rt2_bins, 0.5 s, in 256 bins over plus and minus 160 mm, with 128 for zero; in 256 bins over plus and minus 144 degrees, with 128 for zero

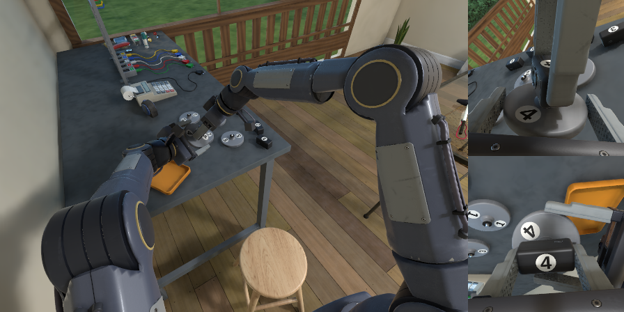R 695 -155 147, 49 42 -77, -54 83 12, 59. L 711 -136 120, 41 -84 -35, -80 -15 -58, 89. Camera 177 60 594, 59 -37 -72, -56 -82 -4

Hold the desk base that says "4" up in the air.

0 127 127 129 96 119 173 139 128 128 128 129 129 126 77
